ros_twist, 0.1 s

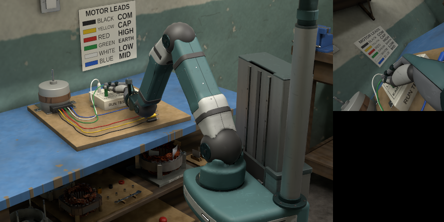R 202 -649 96, 72 -69 -3, -69 -72 0, 0, tips 16 43 124, 24 49 125, 7 62 125. Base. Camera 706 1190 760, -35 -86 -37, -93 38 0

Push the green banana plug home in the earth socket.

twist: {linear: {x: -0.003, y: 0.003, z: -0.019}, angular: {x: 0.00, y: 0.00, z: 0.00}}
gripper: {position: 0.000}
thumb: {thumb_x: 0.006, thumb_y: 0.022, thumb_z: -0.015}
index: {index_x: -0.001, index_y: -0.011, index_z: -0.005}
middle: {middle_x: -0.001, middle_y: -0.019, middle_z: -0.009}
cmd_vel: {linear: {x: 0.000, y: 0.000}, angular: {z: 0.00}}
